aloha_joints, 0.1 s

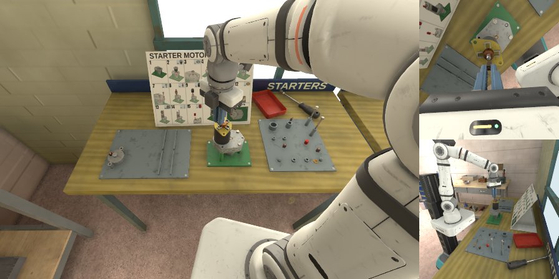R joints -35 1 114 0 64 66, 384 230 203, 0 0 -100, -51 -86 0, 7. Torso joints 407. Camera -3 167 605, 60 14 -79, 23 -97 0
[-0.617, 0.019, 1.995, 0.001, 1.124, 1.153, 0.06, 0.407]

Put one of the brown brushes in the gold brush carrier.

[-0.617, 0.023, 2.005, 0.001, 1.110, 1.153, 0.00, 0.407]
